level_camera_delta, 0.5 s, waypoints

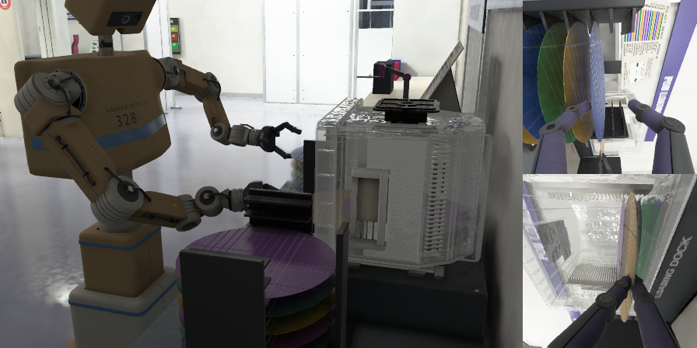R 93 438 1248, 100 -6 -6, 6 100 -1, 0, tips 0 25 142, 0 36 158. L 114 411 1730, 86 0 -51, 0 -100 1, 54, tips 0 35 146, 0 -35 147. Base. Camera 1455, -1 29 96, 100 2 0

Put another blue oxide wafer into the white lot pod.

R555502482500500500500t500536459i500438481 L512499493500500500499t500500500i500500500 B500500500
